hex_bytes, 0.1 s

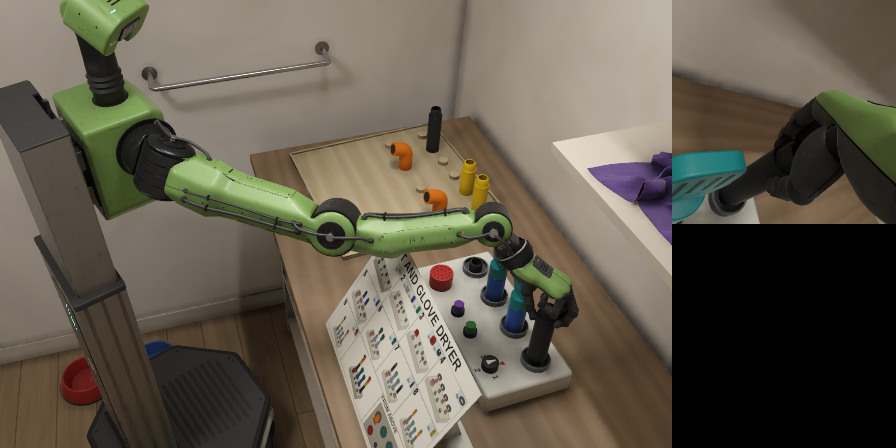R 380 995 844, 7 98 -18, 91 -14 -40, 29, tips 14 23 124, 23 67 125, 5 67 124, -10 43 56. Base. Camera 1187, -1 67 75, 100 2 0

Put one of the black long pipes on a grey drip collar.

80A7F783B800800800D9E80C8347E68007E78008007E77F3800800800800800800
